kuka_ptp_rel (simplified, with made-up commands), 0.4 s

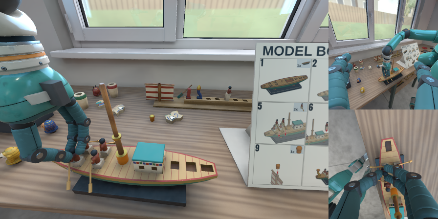R joints 102 19 -93 85 96 -71 117, 395 81 102, -4 -1 -100, 85 -53 -3, 1, tips 0 -10 145, 12 9 147, -12 9 147. L joints 7 45 63 123 -51 90 -116, 278 354 433, 50 -86 -11, -86 -51 -1, 126, tips 0 75 145, 12 -74 147, -12 -74 147. Torso joints 477. Base. Head -20 33. Camera 192 -30 291, 79 -29 -55, -34 -94 0

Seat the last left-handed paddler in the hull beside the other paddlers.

R: PTP_REL {A1 0.05, A2 0.00, A3 0.05, A4 0.03, A5 0.02, A6 -0.06, A7 0.04}
R: GRIP(8.2)
R: SET_thumb({thumb_x 0.0, thumb_y -6.5, thumb_z 0.1})
R: SET_index({index_x 0.0, index_y 5.8, index_z 0.9})
R: SET_middle({middle_x 0.0, middle_y 4.7, middle_z 1.2})
